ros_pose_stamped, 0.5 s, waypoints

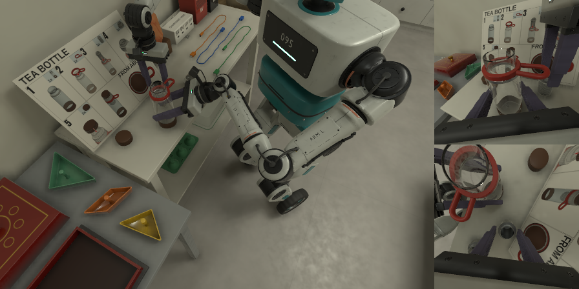R 454 -303 82, 0 0 -100, 75 -66 0, 58. L 496 -188 71, 77 -46 -44, -51 -86 0, 67. Base. Camera 591 416 718, -26 -48 -84, -87 49 -1
right_pose: {position: {x: 0.4542, y: -0.3031, z: 0.0820}, orientation: {x: 0.910, y: 0.414, z: -0.001, w: 0.002}}
right_gripper: {position: 0.0579}
left_pose: {position: {x: 0.4965, y: -0.1882, z: 0.0705}, orientation: {x: 0.817, y: -0.225, z: 0.512, w: 0.140}}
left_gripper: {position: 0.0673}
base: {forward: 0.0000, left: 0.0000, turn_left: 0.000}

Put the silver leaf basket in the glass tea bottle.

right_pose: {position: {x: 0.4538, y: -0.3028, z: 0.0805}, orientation: {x: 0.910, y: 0.414, z: 0.000, w: 0.002}}
right_gripper: {position: 0.0269}
left_pose: {position: {x: 0.4963, y: -0.1881, z: 0.0705}, orientation: {x: 0.817, y: -0.225, z: 0.512, w: 0.140}}
left_gripper: {position: 0.0527}
